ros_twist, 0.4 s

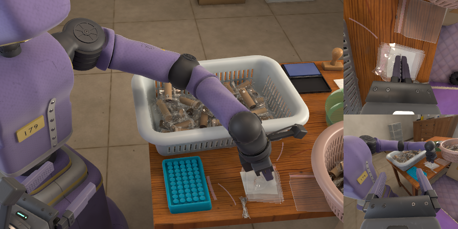R 354 -93 267, -21 98 -7, 98 21 -5, 68. L 522 296 28, 31 30 -90, 69 -72 0, 2. Camera 676 -238 707, -46 56 -69, 77 64 0

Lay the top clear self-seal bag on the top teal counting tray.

right_twist: {linear: {x: -0.001, y: 0.000, z: 0.000}, angular: {x: 0.00, y: 0.00, z: 0.00}}
right_gripper: {position: 0.068}
left_twist: {linear: {x: -0.065, y: -0.054, z: 0.121}, angular: {x: 0.00, y: 0.00, z: 0.00}}
left_gripper: {position: 0.002}
